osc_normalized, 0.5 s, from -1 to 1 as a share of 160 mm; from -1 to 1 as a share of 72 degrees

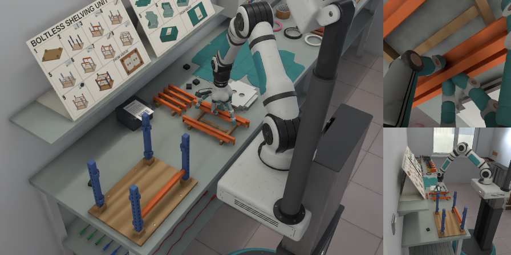R 477 -312 70, 0 0 -100, 3 -100 0, 13, tips 0 -17 147, 91 -29 144, 7 12 144, -6 12 144, -93 -30 144. Base. Camera -269 981 1417, 40 -59 -70, -82 -57 1

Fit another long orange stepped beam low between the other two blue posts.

[-0.042, 0.642, 0.265, -0.057, 0.022, 0.294, 1.00, 0.000, 0.000, 0.000, -0.010, -0.001, 0.005, 0.000, 0.000, 0.000, 0.000, 0.000, 0.000, 0.000, 0.000, 0.000, 0.000, 0.000, 0.000]
